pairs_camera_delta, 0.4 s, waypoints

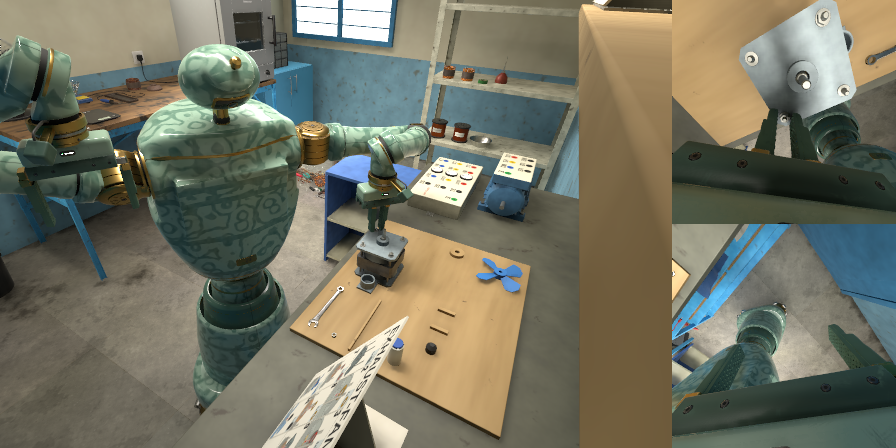R -402 -25 582, -3 83 56, -86 26 -44, 110. L 106 4 921, -4 83 56, -94 16 -30, 17. Base. Camera 633, 3 -83 -56

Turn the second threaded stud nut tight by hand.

R: position x=+0 y=+0 z=+0 | L: position x=-1 y=+1 z=+0 rotation rx=+2.1 ry=-45.1 rz=-30.6 | base forward=+0 left=+0 turn_left=+0.0
